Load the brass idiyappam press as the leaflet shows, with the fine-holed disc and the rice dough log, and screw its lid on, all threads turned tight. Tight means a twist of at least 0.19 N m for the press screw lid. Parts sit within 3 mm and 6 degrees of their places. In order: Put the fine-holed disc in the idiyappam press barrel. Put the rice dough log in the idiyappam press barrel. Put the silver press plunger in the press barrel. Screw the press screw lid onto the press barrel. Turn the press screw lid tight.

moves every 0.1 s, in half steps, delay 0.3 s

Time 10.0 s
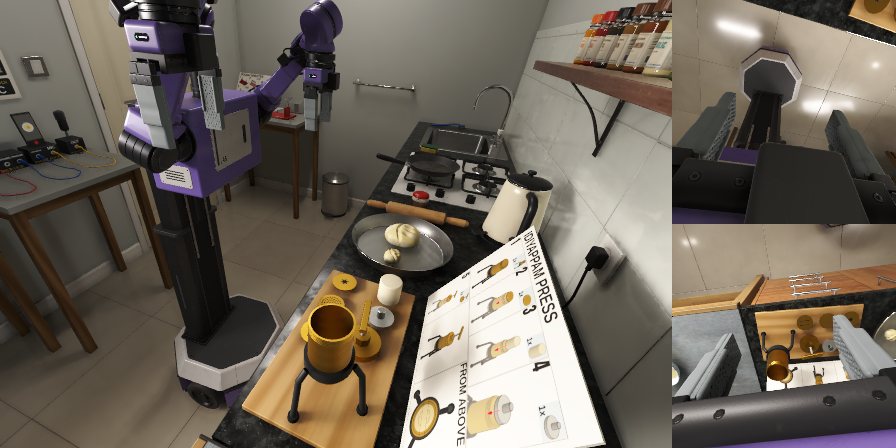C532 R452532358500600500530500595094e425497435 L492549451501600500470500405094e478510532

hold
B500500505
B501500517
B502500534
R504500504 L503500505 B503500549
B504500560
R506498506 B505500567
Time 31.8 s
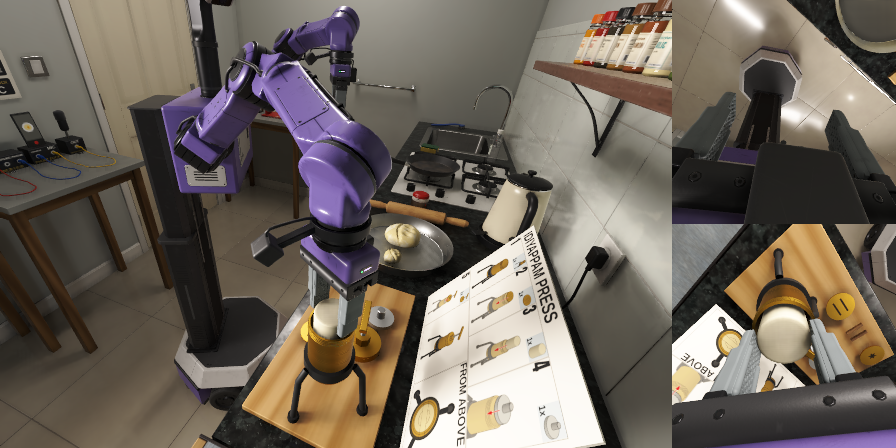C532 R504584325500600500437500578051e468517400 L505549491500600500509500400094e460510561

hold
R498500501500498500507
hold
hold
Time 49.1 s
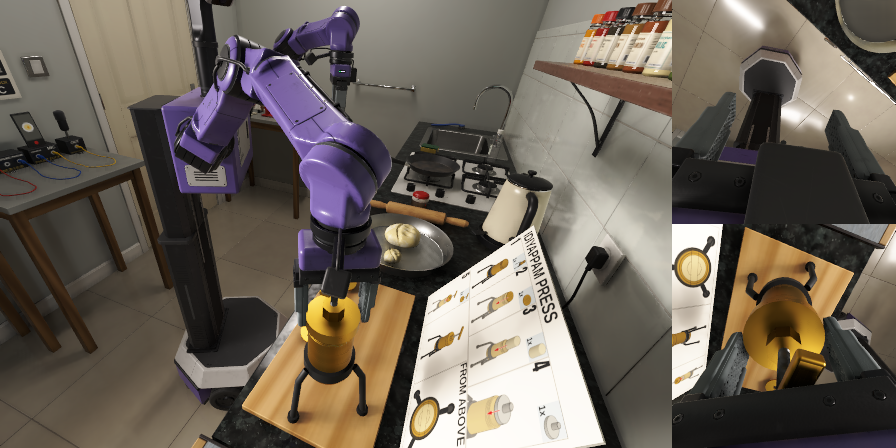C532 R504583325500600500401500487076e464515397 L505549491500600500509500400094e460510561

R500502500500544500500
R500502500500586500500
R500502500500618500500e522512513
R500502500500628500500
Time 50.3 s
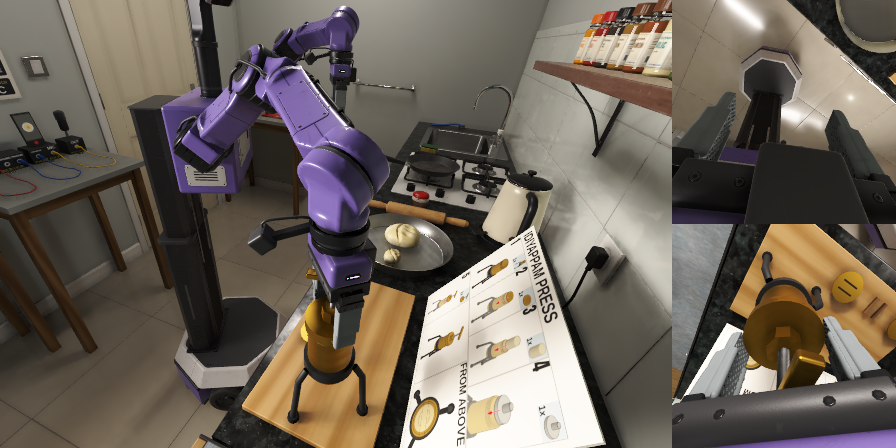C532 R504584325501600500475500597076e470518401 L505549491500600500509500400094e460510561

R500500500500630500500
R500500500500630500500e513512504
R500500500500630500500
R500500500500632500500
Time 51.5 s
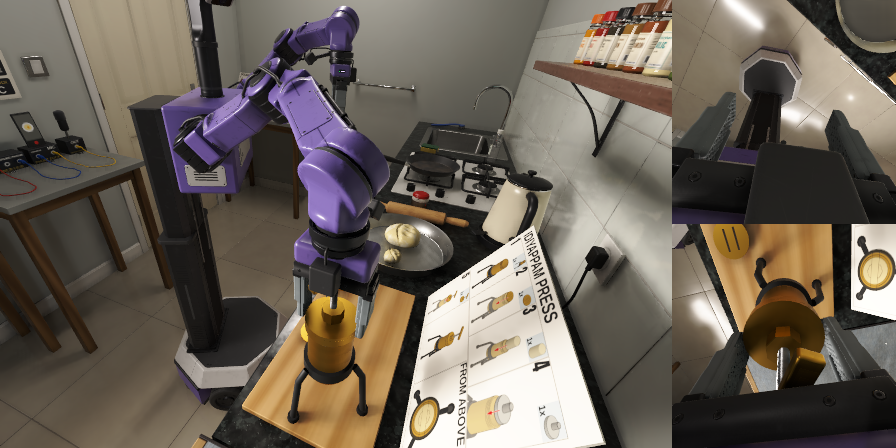C532 R504585325500600500588500452076e475523403 L505549491500600500509500400094e460510561

R500500500501632502500
R500500500501624502500
R498500501501588502500
R498500501500548500500
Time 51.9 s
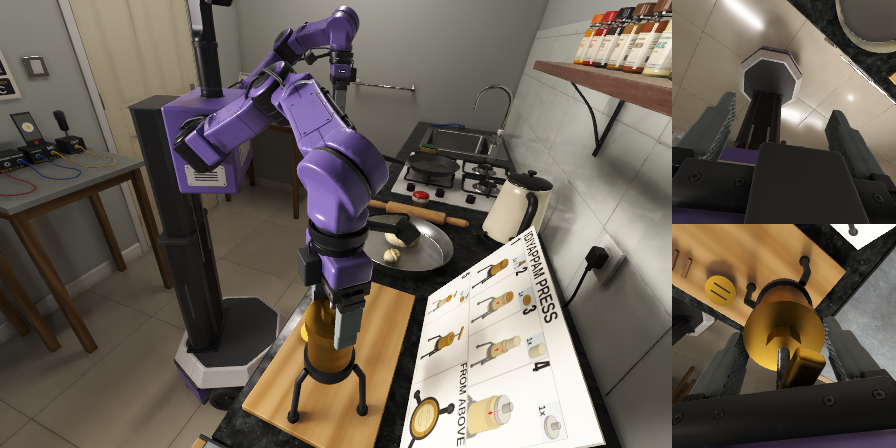C532 R504585325501600500539500408076e476524404 L505549491500600500509500400094e460510561

hold
hold
hold
R500500500500500500512
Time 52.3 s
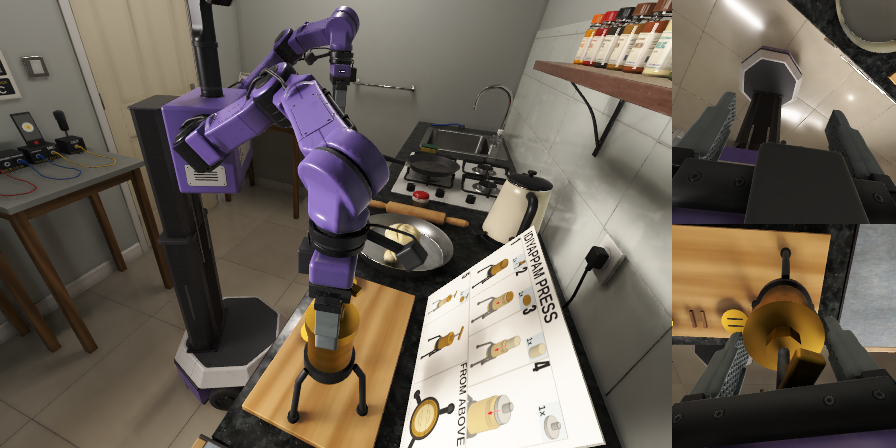C532 R504585325500600500483500401076e477525404 L505549491500600500509500400094e460510561

hold
hold
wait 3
R500500500500492500500
R500500500500456500500e503504501
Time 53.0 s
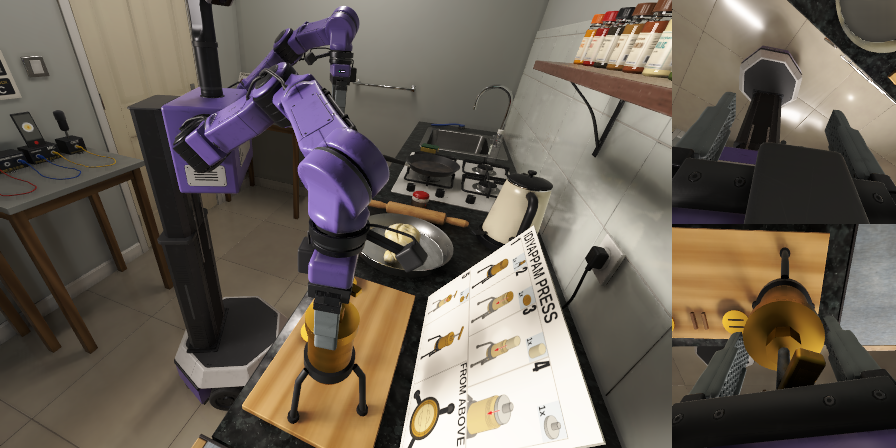C532 R504585325500600500481500402087e477525404 L505549491500600500509500400094e460510561

R501498502500416500500
R501498502500386500500
R501498502500374500500e496496497
R500500500500370500500
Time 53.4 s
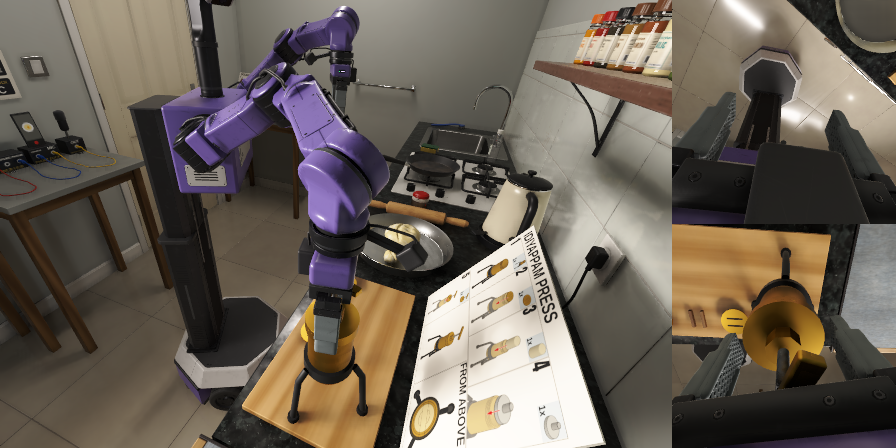C532 R504585325500600500488500401088e477525404 L505549491500600500509500400094e460510561

R498500501500370500500
R500500500500370500500e494494496
R500500500500370500500
R500498500500368500500e496496496
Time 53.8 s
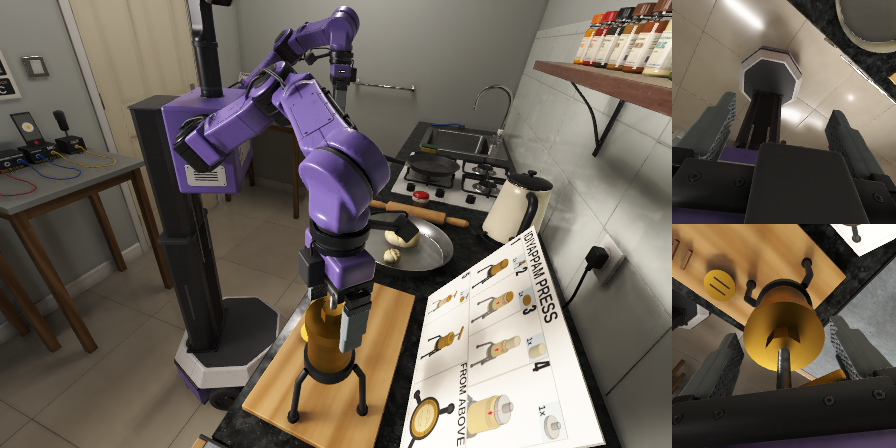C532 R504585325500600500555500416088e477524404 L505549491500600500509500400094e460510561

R500498500500368500500
R498500501500368500500
R498500501500370500500e492492497
R498500501500370500500
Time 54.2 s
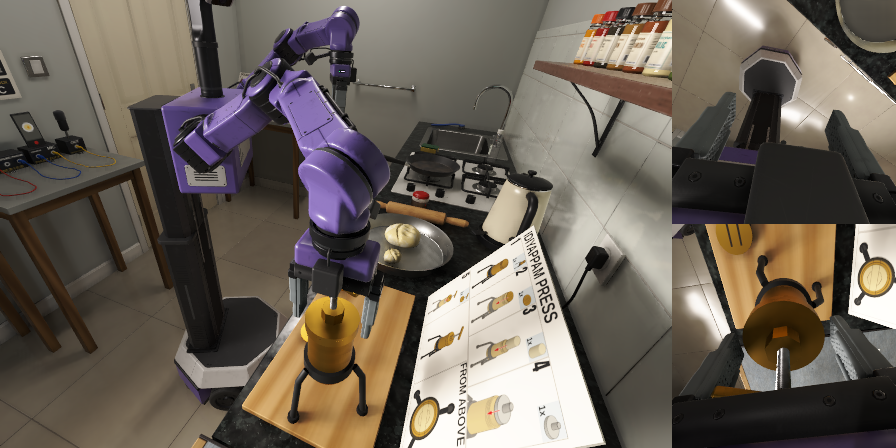C532 R504585325500600500597500478088e475523403 L505549491500600500509500400094e460510561

R501500502500370500500
R501500502500368500500e491492496
R500498500500368500500
R500500500500368500500
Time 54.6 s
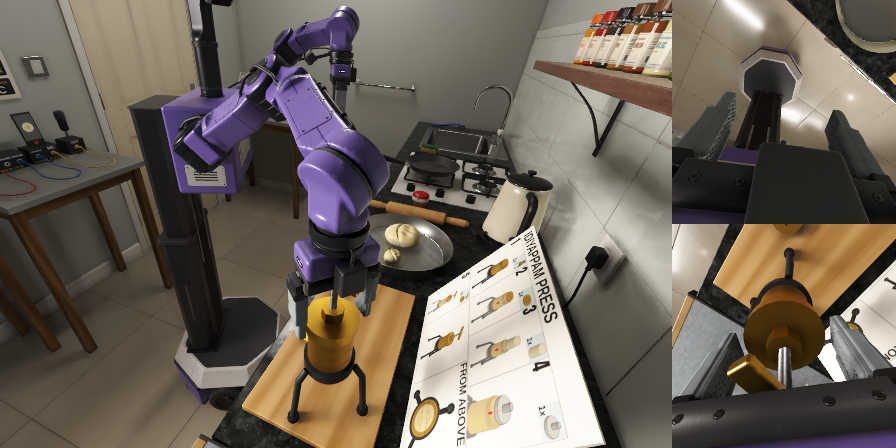C532 R504585325500600500585500552088e474522403 L505549491500600500509500400094e460510561

R500500500500370500500e488490495
R500498500500370500500
R500498500500370500500
R500498500500370500500e486490494
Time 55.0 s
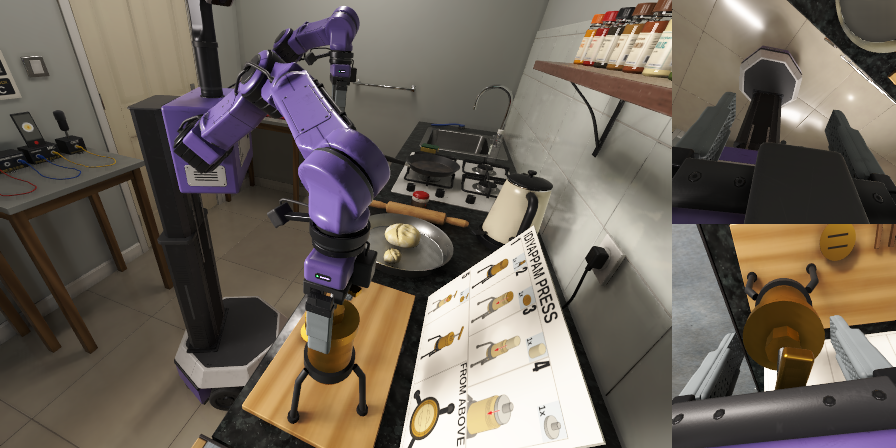C532 R504585325500600500534500594088e472520401 L505549491500600500509500400094e460510561

R500500500500368500500
R498500501500368500500
R500500500499368498500e482488491
R500500500499370498500
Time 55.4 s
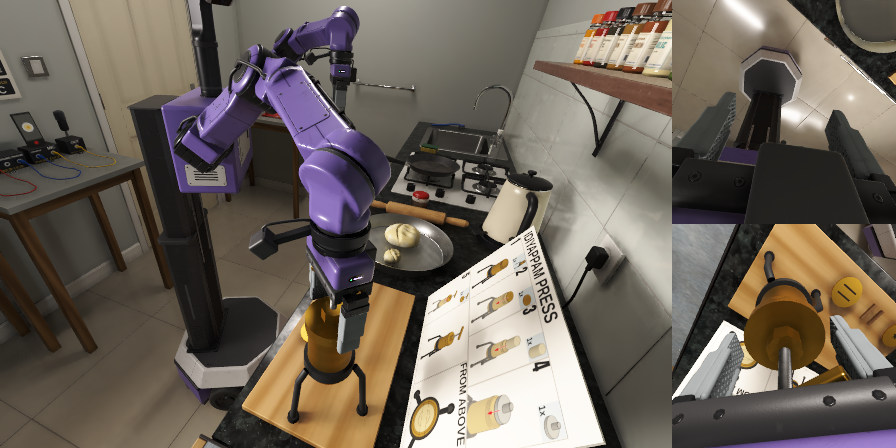C532 R504585325500600500451500587088e469518400 L505549491500600500509500400094e460510561

R501498502500370500500
R499498503500370500500
R500500500500376500500e479492488
R500500500499412498500
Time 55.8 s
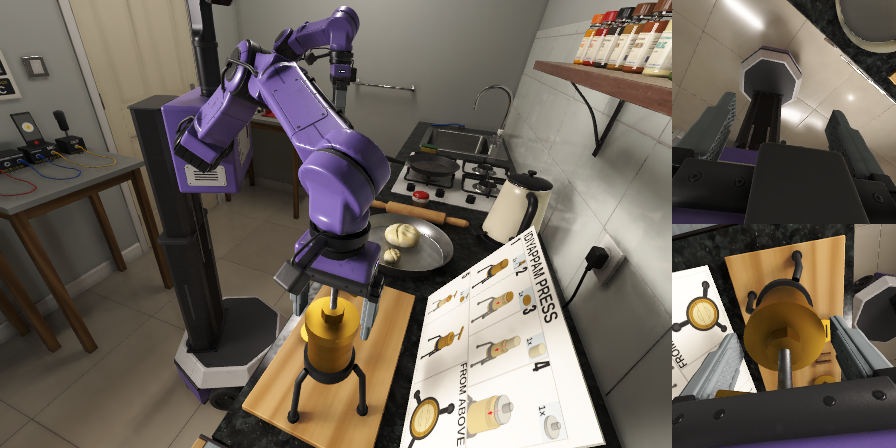C532 R504585324500600500404500528088e466516398 L505549491500600500509500400094e460510561

R500500500500452500500
R500498500500484500500
hold
R498500501
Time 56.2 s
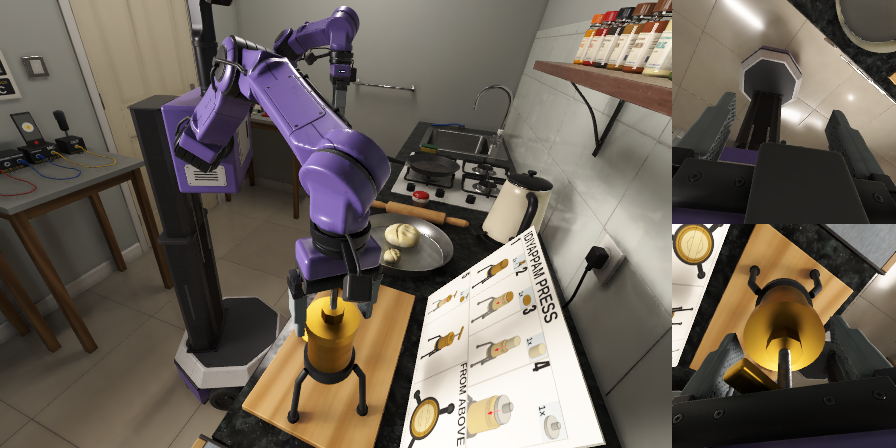C532 R504585325500600500409500459088e463515396 L505549491500600500509500400094e460510561

hold
hold
hold
R501500502500500500478
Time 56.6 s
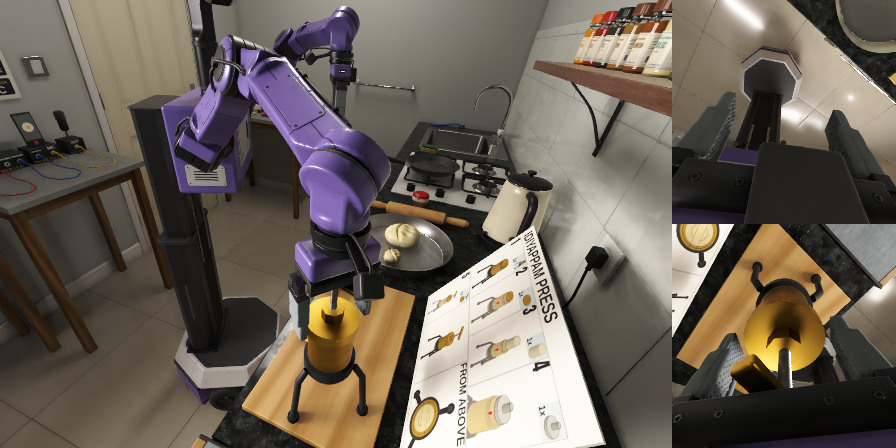C532 R504585325500600500412500452088e462515396 L505549491500600500509500400094e460510561

hold
hold
hold
R500500500500524500500
R500500500500564500500
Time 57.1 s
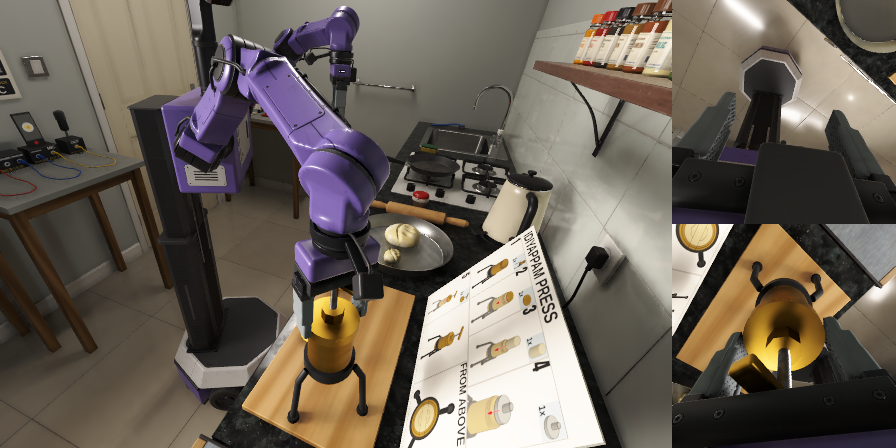C532 R504585325500600500412500453076e462514396 L505549491500600500509500400094e460510561

R500500500500602500500
R500500500500622500500e524510517
R500500500500628500500
R500500500500630500500
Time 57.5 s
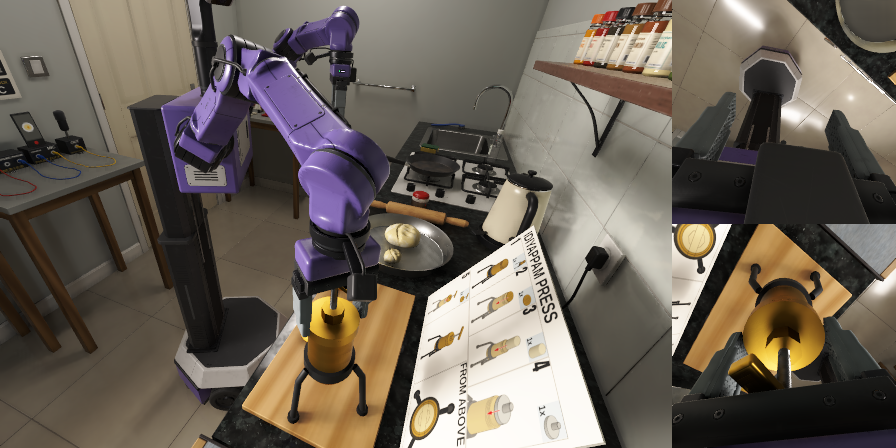C532 R504585325500600500409500459076e463515396 L505549491500600500509500400094e460510561

R500500500498630501500e522514513
R500500500498630501500
R500500500498630501500
R500500500500632500500e521512510
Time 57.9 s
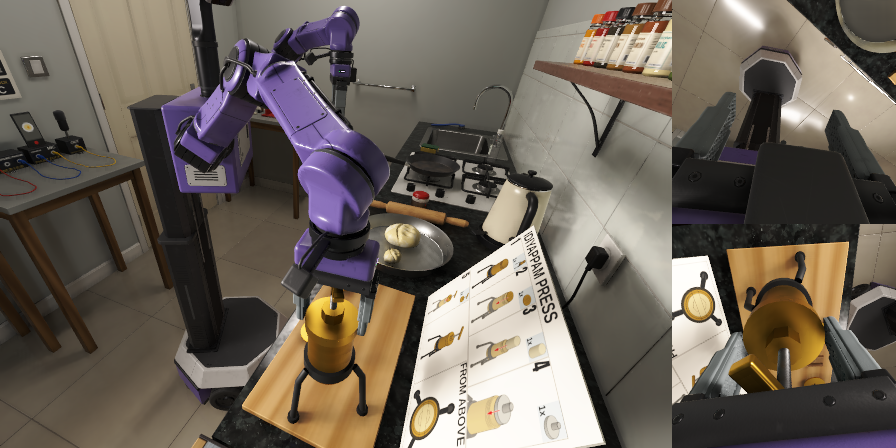C532 R504585325500600500404500527076e467516398 L505549491500600500509500400094e460510561

R500500500500632500500
R500500500500630500500
R500500500500630500500e515514508
R500500500500630500500
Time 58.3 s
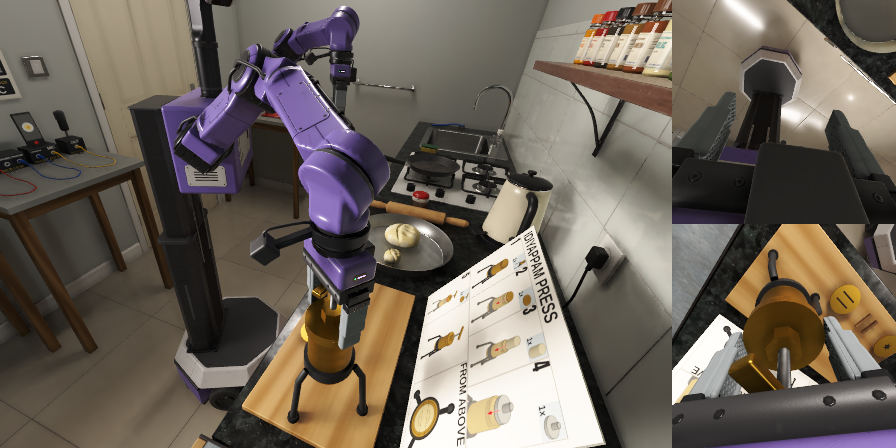C532 R504585325500600500458500591076e470518400 L505549491500600500509500400094e460510561

R500500500500632500500
R500500500500632500500e513512504
R500500500500632500500
R500500500500630500500
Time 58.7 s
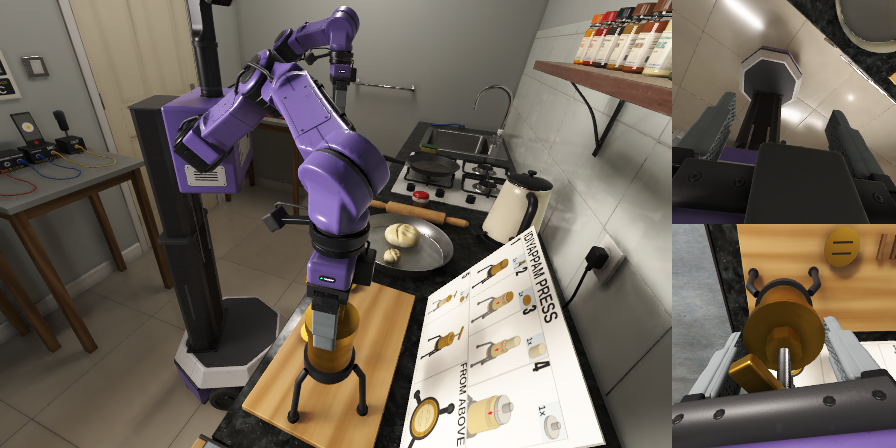C532 R504585325500600500524500597076e472520402 L505549491500600500509500400094e460510561

R500500500500630500500e511510504
R500500500500630500500
R500500500500630500500
R500500500500632500500e508508503
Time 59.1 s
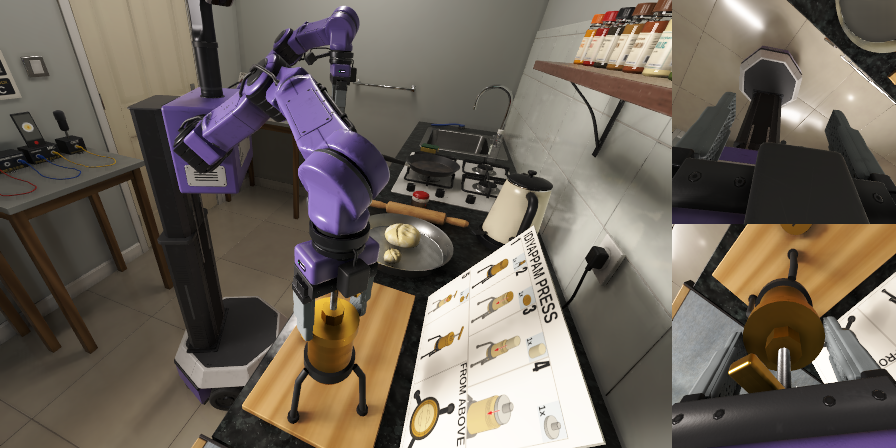C532 R504585325500600500590500545076e474522403 L505549491500600500509500400094e460510561

R500500500500632500500
R500500500500632500500e511510504
R500500500500630500500
R500500500500630500500
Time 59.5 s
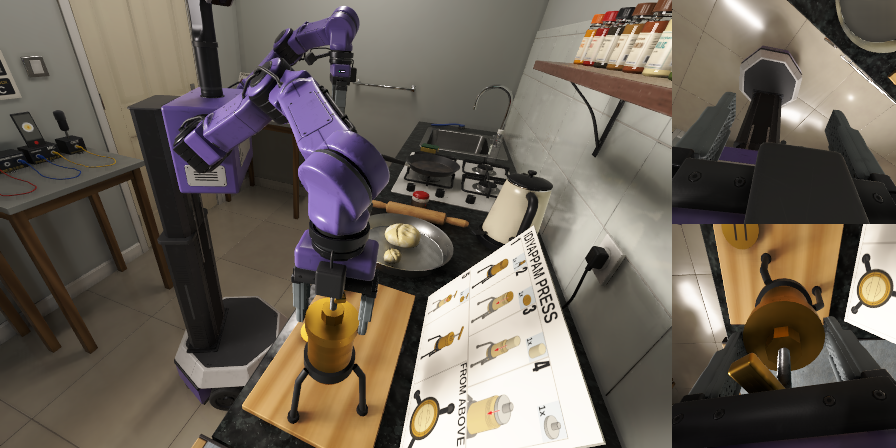C532 R504585325500600500595500470076e476523403 L505549491500600500509500400094e460510561

R500500500500630500500e505508502
R500500500500630500500
R500500500500608500500
R500500500501568502500
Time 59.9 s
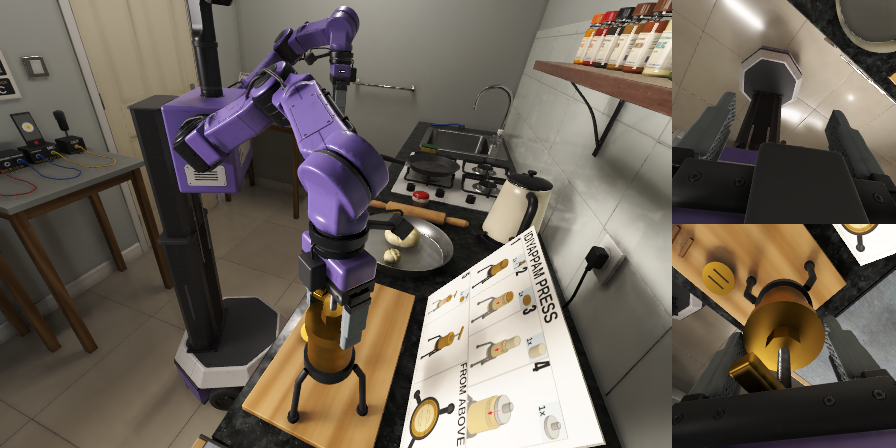C532 R504585325500600500556500417076e477524404 L505549491500600500509500400094e460510561

hold
hold
hold
hold
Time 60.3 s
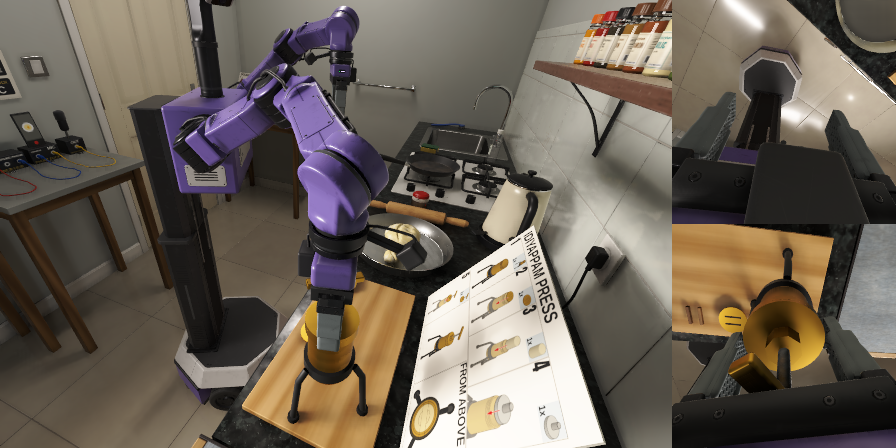C532 R504586325500600500485500401076e477525404 L505549491500600500509500400094e460510561

R500500500500500500511
hold
R500500500500492500500
R500498500500458500500e503502501
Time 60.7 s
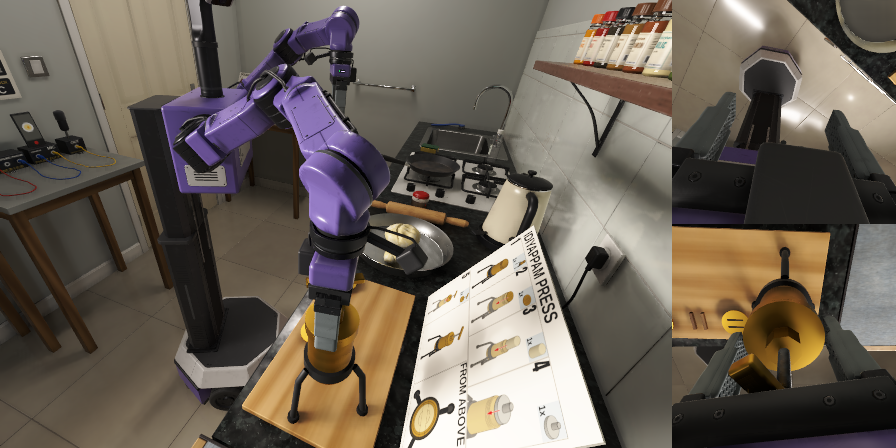C532 R504586325500600500482500402076e477525404 L505549491500600500509500400094e460510561

R498498501502416499500
R498498501500386500500
R501500502500374500500e496494500
R501500502500370500500
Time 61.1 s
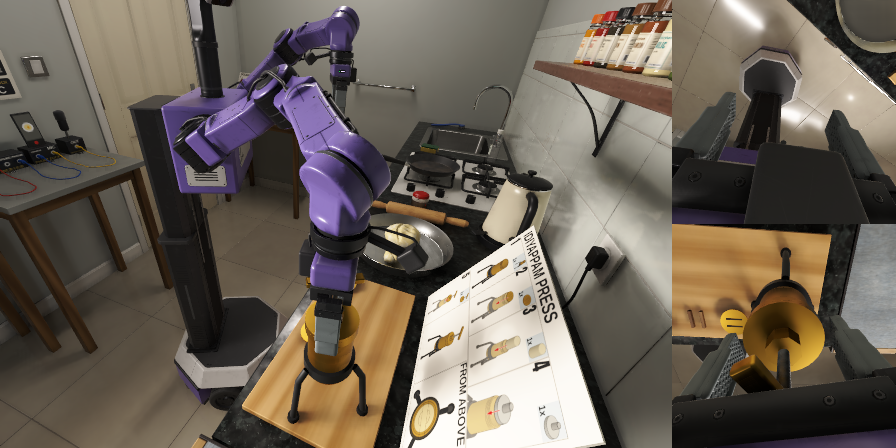C532 R504586325500600500488500401087e477525404 L505549491500600500509500400094e460510561

R501500502500368500500e496496497
R500498500502368499500
R498498501500370500500e496494496
R498498501500370500500
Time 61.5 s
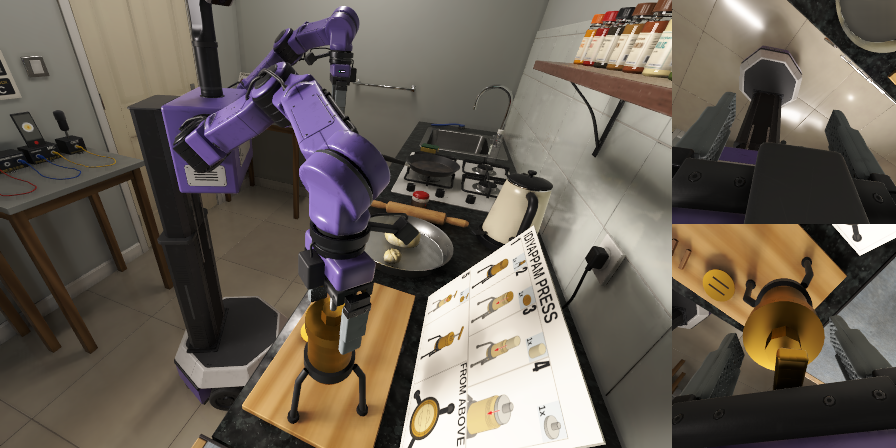C532 R504585325500600500546500411087e477524404 L505549491500600500509500400094e460510561

R500500500500370500500e495494498
R501500502500368500500
R500500500500368500500e494494496
R500500500500368500500
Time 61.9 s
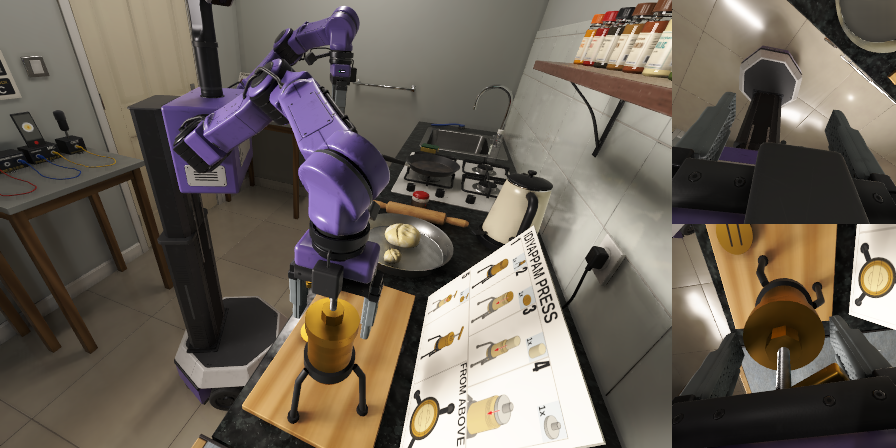C532 R504585325500600500598500478087e476523403 L505549491500600500509500400094e460510561

R498500501500370500500
R500500500500370500500e491492496
R498498501500370500500
R500498500500370500500
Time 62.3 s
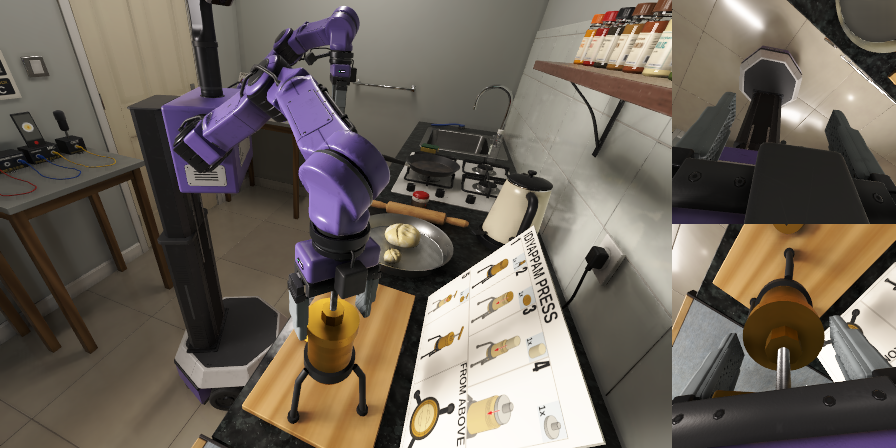C532 R504585325500600500585500552087e474522403 L505549491500600500509500400094e460510561

R501500502500370500500e488492495
R500500500500368500500
R500500500500368500500
R500498500500368500500e487490493
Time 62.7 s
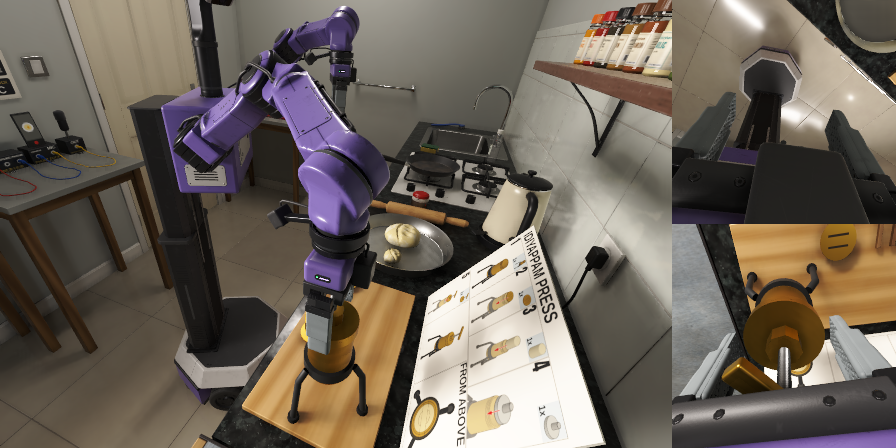C532 R504585325500600500525500597087e472520402 L505549491500600500509500400094e460510561

R500498500500370500500
R498500501500370500500
R500500500500370500500e482490491
R500500500499370498500
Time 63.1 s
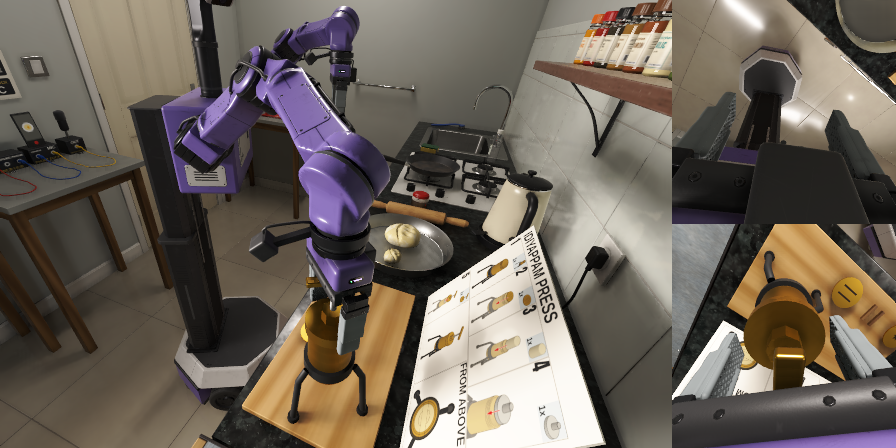C532 R504585325500600500450500587087e470518400 L505549491500600500509500400094e460510561

R500498500499368498500
R501498502500368500500e479488488
R499498503500376500500
R498500501500412500500
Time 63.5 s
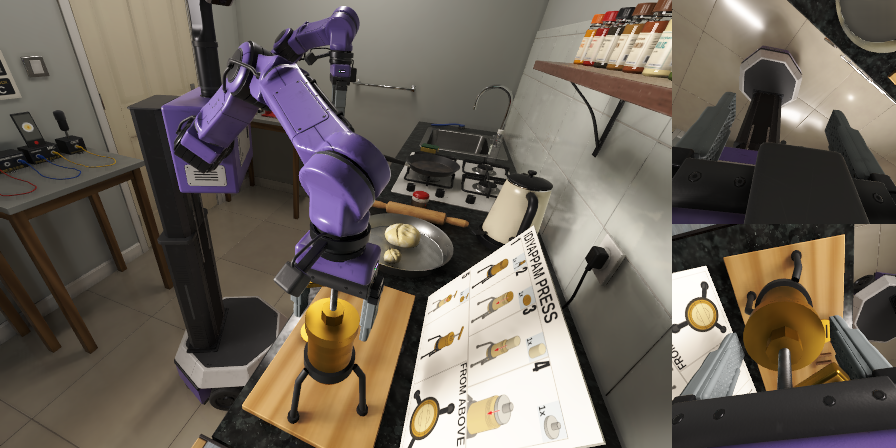C532 R504585324500600500404500528087e467517398 L505549491500600500509500400094e460510561

R500500500
hold
hold
R500500500500500500500
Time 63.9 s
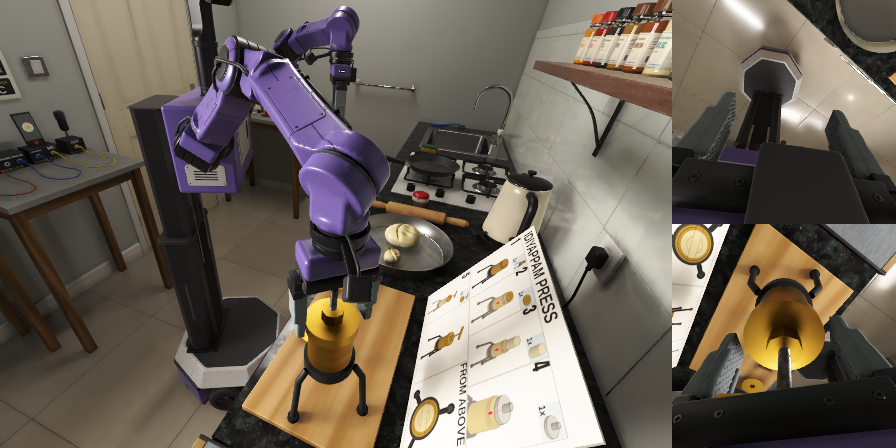C532 R504585325500600500409500459087e463515396 L505549491500600500509500400094e460510561

hold
R498500501500500500478
hold
hold
hold
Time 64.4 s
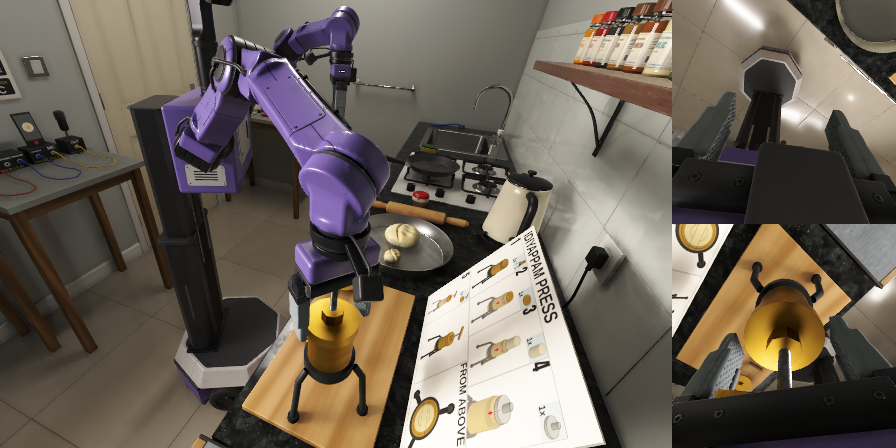C532 R504585324500600500412500453087e463515396 L505549491500600500509500400094e460510561

R501500502500524500500
R501500502500564500500e517508512
R501500502500602500500
R501500502500624500500
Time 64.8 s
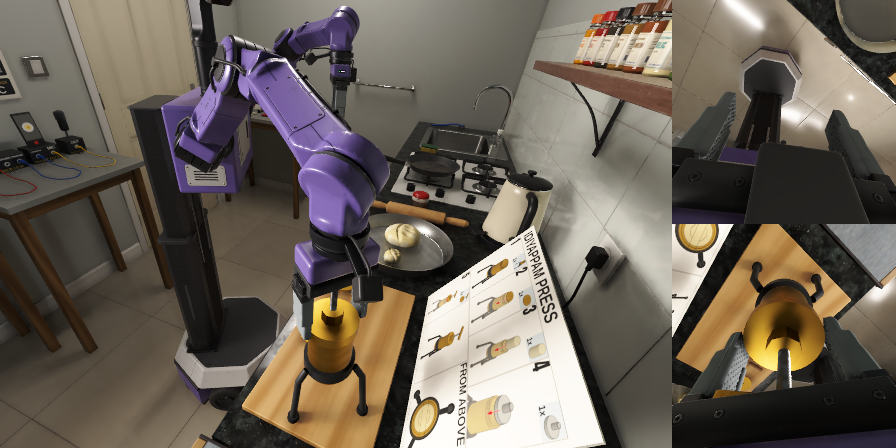C532 R504585324500600500412500453076e463515396 L505549491500600500509500400094e460510561

R501500502500630500500
R500500500500632500500e525514514
R500502500500632500500
R500502500500632500500
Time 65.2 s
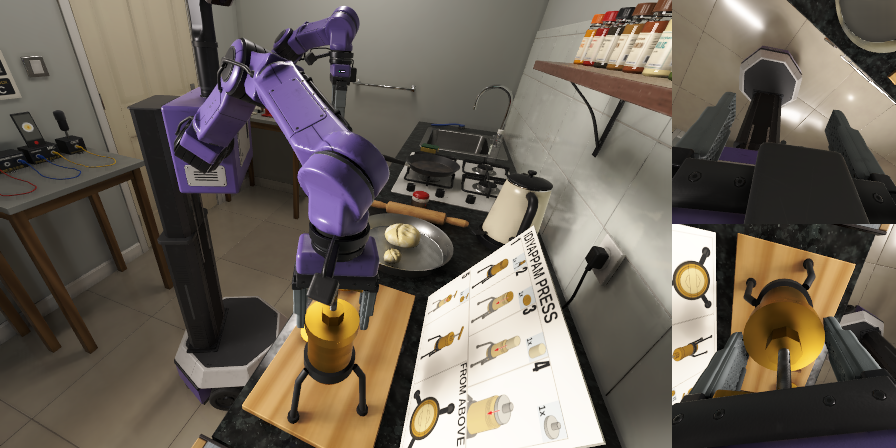C532 R504585324500600500400500509076e465516398 L505549491500600500509500400094e460510561

R501502502500632500500
R500502500500634500500e519514511
R500502500501634502500
R500502500501632502500
